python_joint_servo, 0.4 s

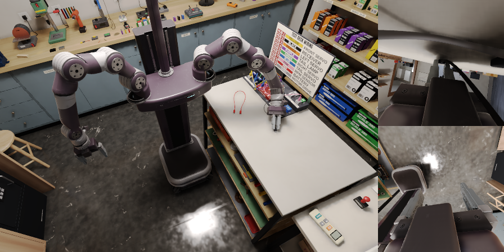R joints 60 27 30 101 0 22 -60, 238 -499 121, 0 0 -100, 0 -100 0, 94. L joints 66 59 56 35 -113 -63 -145, 393 494 19, 72 -40 -57, 48 88 -2, 15. Torso joints 778. Base. Camera 917 -177 978, -61 17 -78, 36 93 -8
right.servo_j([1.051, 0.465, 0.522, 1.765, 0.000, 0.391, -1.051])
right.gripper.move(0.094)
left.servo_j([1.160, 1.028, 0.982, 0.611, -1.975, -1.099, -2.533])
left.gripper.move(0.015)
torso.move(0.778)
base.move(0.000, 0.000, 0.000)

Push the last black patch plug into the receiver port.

left.servo_j([1.160, 0.901, 1.021, 0.687, -1.981, -1.104, -2.490])
left.gripper.move(0.000)
